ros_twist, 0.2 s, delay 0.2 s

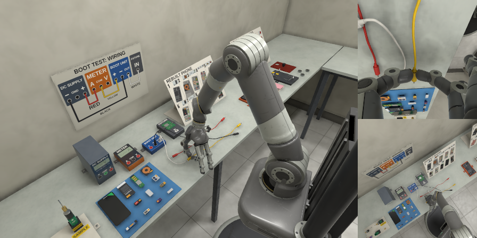R 456 -47 861, 3 34 -94, -96 28 7, 4, tips 0 -20 158, 30 99 175, 0 7 162, -30 101 174. Base. Camera 84 592 1721, 43 -64 -63, -85 -52 -6

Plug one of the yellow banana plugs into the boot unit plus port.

twist: {linear: {x: 0.000, y: 0.000, z: 0.000}, angular: {x: 0.00, y: 0.00, z: 0.00}}
gripper: {position: 0.000}
thumb: {thumb_x: 0.000, thumb_y: 0.000, thumb_z: 0.000}
index: {index_x: 0.000, index_y: -0.011, index_z: 0.006}
middle: {middle_x: 0.000, middle_y: 0.000, middle_z: 0.000}
ring: {ring_x: 0.000, ring_y: -0.010, ring_z: 0.003}
cmd_vel: {linear: {x: 0.000, y: 0.000}, angular: {z: 0.00}}
